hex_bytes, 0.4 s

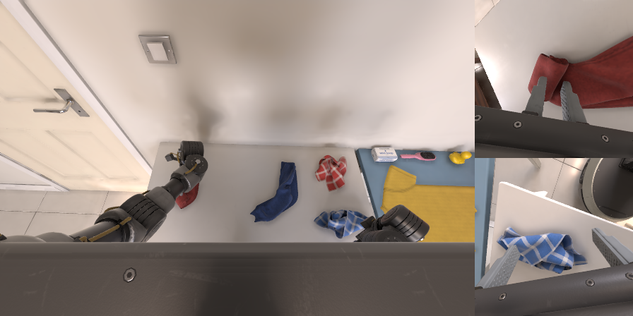R 421 746 119, 0 100 0, -86 0 -51, 110. L -222 810 314, -29 88 -37, 54 47 70, 23. Base. Head 0 60. Camera 1609, 0 87 50, 100 0 0

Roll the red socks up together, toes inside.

80080080080080080000080080C75D5B1806800B7E800800800800800
